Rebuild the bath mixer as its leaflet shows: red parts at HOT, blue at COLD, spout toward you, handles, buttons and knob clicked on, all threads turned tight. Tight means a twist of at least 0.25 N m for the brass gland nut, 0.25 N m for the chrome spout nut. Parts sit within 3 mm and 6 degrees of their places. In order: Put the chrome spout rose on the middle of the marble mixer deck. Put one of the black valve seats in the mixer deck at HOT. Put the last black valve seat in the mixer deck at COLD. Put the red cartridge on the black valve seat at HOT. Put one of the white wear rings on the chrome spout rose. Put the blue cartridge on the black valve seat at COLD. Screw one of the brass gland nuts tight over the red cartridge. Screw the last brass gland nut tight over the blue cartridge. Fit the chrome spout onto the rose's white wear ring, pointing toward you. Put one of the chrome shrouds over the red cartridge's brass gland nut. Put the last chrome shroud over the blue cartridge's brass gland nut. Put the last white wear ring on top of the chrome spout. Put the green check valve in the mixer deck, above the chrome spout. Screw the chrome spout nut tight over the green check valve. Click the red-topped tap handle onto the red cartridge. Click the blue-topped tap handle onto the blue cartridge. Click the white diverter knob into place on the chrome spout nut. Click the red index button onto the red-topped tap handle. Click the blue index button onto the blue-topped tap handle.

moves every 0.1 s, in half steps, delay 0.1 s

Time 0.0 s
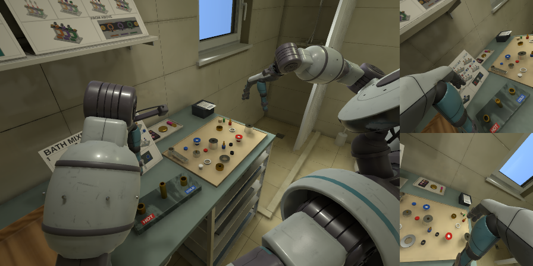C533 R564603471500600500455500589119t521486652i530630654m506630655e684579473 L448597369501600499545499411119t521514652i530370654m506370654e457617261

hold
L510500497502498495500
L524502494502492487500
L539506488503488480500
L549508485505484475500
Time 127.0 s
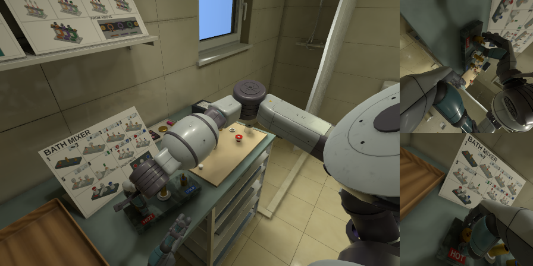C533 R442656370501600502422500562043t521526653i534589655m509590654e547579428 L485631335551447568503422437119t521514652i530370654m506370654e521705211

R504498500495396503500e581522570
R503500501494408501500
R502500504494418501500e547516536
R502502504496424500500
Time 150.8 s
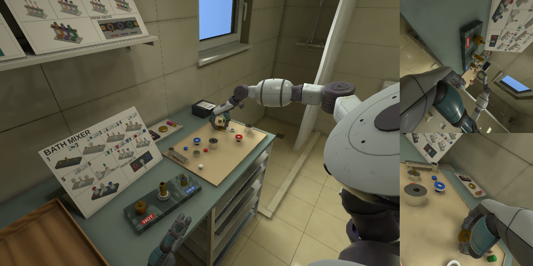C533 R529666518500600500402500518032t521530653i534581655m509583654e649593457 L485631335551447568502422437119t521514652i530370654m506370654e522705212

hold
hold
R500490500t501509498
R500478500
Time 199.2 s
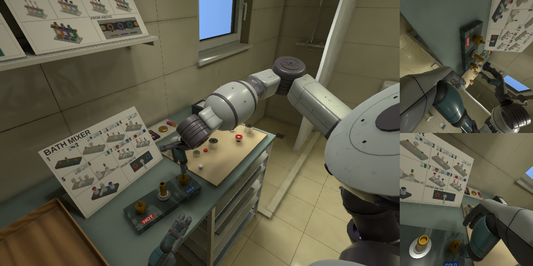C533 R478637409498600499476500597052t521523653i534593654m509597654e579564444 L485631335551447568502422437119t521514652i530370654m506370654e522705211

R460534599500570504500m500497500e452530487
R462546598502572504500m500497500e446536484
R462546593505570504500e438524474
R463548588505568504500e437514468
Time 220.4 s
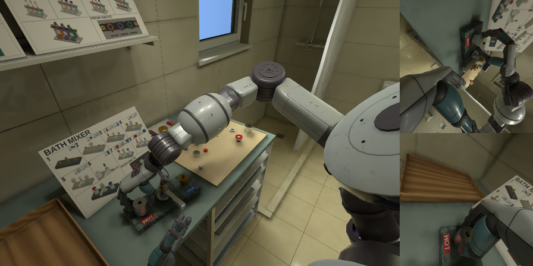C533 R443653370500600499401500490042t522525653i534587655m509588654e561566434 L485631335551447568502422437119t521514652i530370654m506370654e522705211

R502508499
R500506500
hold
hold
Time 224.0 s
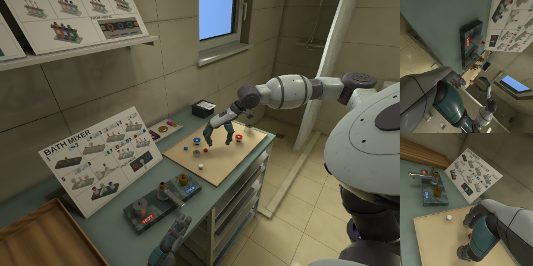C533 R525643452500600499400500506060t521517653i534599655m509598655e665584452 L485631335551447568503422437119t521514652i530370654m506370654e522705211

R581510584500506500500e571528476
R581508584500504500500
R582506585502504499500
R581508584501506497500
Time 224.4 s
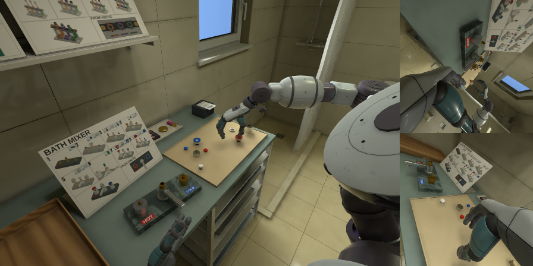C533 R544645471499600500401500510060t521517653i534599655m509598655e679590446 L485631335551447568502422437119t521514652i530370654m506370654e522705211

R581510584
R581510584500506500500
R582510585
R582510585502506499500
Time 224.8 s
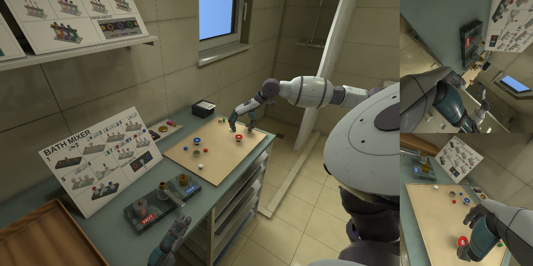C533 R559647486499600499401499513060t521517653i534599655m509598655e689596441 L485631335551447568502422437119t521514652i530370654m506370654e522705211

R579508585
R574508578501504497500
R570508571499504498500
R557508560500504500500
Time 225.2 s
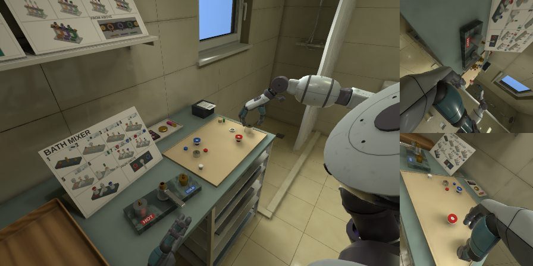C533 R575649502500600499401500516060t521517653i534599655m509598655e694598438 L485631335551447568502422437119t521514652i530370654m506370654e522705211

R546510548502504499500
R526514527
R511516512
R501512502
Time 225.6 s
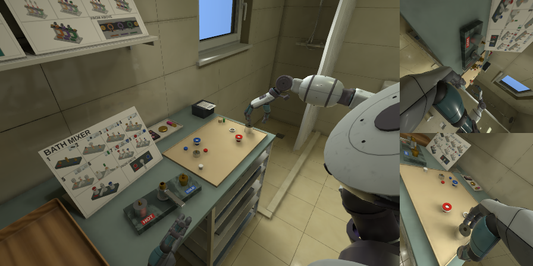C533 R582651509500600500402500518060t521517653i534599655m509598655e695599437 L485631335551447568502422437119t521514652i530370654m506370654e522705211

hold
hold
hold
hold
R496492502
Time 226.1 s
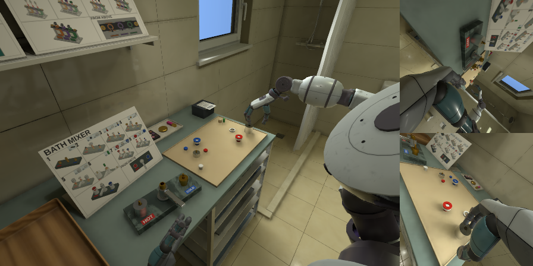C533 R582652509500600500402500518060t521517653i534599655m509598655e695599437 L485631335551447568502422437119t521514652i530370654m506370654e522705211

R490488503
R471500504
R455520506
R458540507
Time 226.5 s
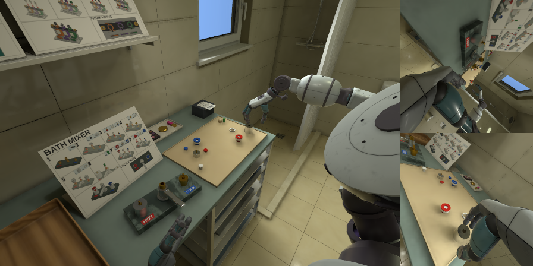C533 R577652509500600500402500518060t521517653i534599655m509598655e691598440 L485631335551447568502422437119t521514652i530370654m506370654e522705211

R474548507
R490542503
R497526499
R502512499
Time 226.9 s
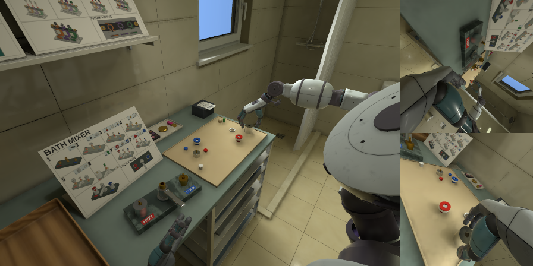C533 R573660510500600500402500518060t521517653i534599655m509598655e688598442 L485631335551447568502422437119t521514652i530370654m506370654e522705211

hold
R500502500
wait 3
Rt500504500i500496500m500496500
Rt500506500i500494500m500495500
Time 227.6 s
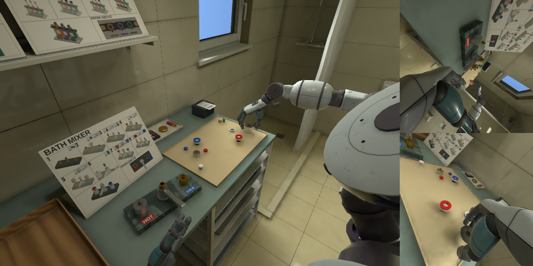C533 R573661510500600500402500518060t521518653i534599655m509598655e688599441 L485631335551447568502422437119t521514652i530370654m506370654e522705211

Rm500495500
Rt500505500i500494500m500495500
Rt500504500i500494500m500495500
Rt500504500i500494500m501500500
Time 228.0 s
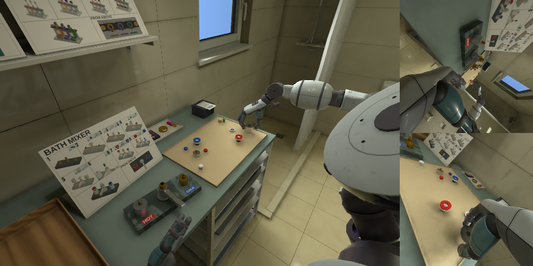C533 R573661510500600500402500518048t522524653i534591655m509592655e688599441 L485631335551447568502422437119t521514652i530370654m506370654e522705211

Rt500504500i500493500m500502500
Rt500502499i500498499m500498499
Rt500507499i499496499m500495499
Rt501513497i499494498m500492498
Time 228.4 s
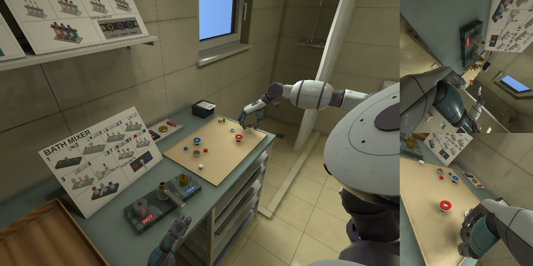C533 R573661510500600500402500518044t521525653i534588655m509591654e688599441 L485631335551447568502422437119t521514652i530370654m506370654e522705211

Rt501515497i499492498m500493498
hold
Rm500493499
hold
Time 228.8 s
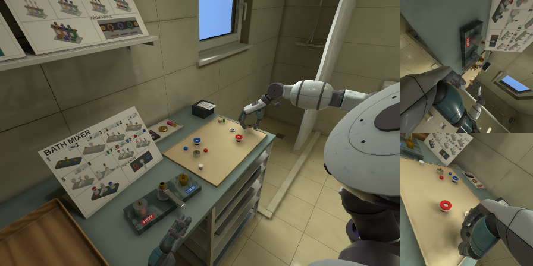C533 R573661510500600500402500518042t521526653i534587654m509590654e688599441 L485631335551447568502422437119t521514652i530370654m506370654e522705211

hold
R500490500
R500480500
R498460496
R494446492
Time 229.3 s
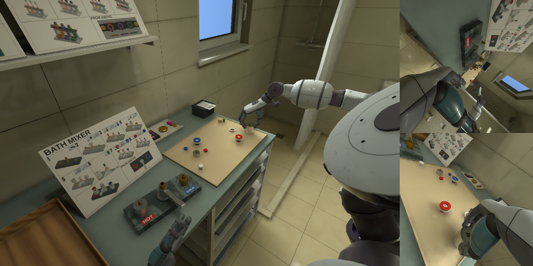C533 R573658510500600500402500518042t521526653i534587654m509590655e689598441 L485631335551447568502422437119t521514652i530370654m506370654e522705211

R477442474
R459450454
R443468433
R432480421e485488510
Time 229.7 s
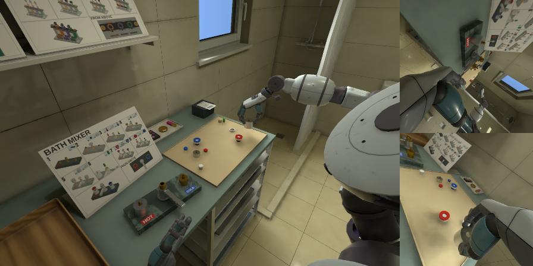C533 R567647504500600500402500518042t521526653i534587654m509590655e688597442 L485631335551447568502422437119t521514652i530370654m506370654e522705211

R429488413e480486513
R428486412498498501500e475484513 Le502500499
R428490412t502514498m499493498e471488513
R427486414e466484516
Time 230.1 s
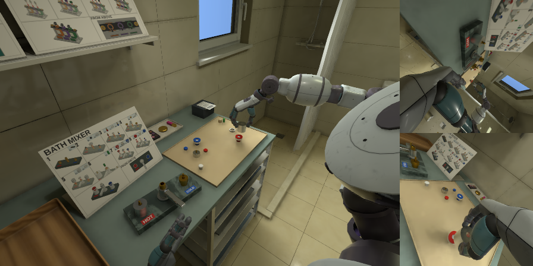C533 R553645486500600500402500517042t521526653i534587654m509590655e683594445 L485631335551447568502422437119t521514652i530370654m506370654e522705211

R427486414
R429486413
R429490413
R429490413500498500500e443478521
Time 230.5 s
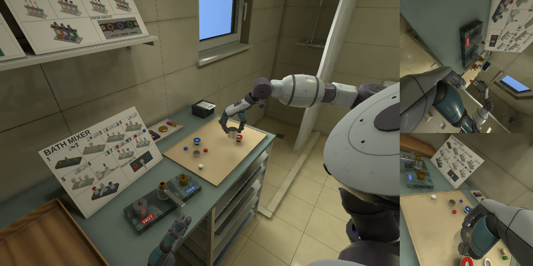C533 R538642469500600500401500517042t522526653i534587654m508589654e674591449 L485631335551447568502422437119t521514652i530370654m506370654e522705211

R427488414e441470520
R429486413
R428488412
R429486413
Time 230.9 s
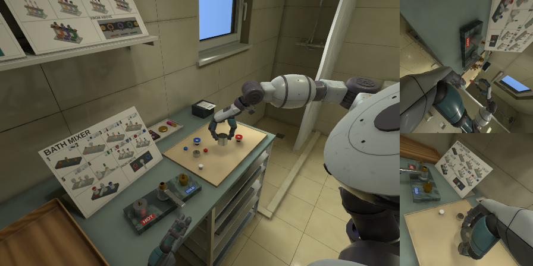C533 R522640451501600500401501516042t522526653i534587654m508589654e660585453 L485631335551447568502422437119t521514652i530370654m506370654e522705211

R427488414e420470516
R427488414e414466512
R428488412e407468509
R428486412501498502500e408472506
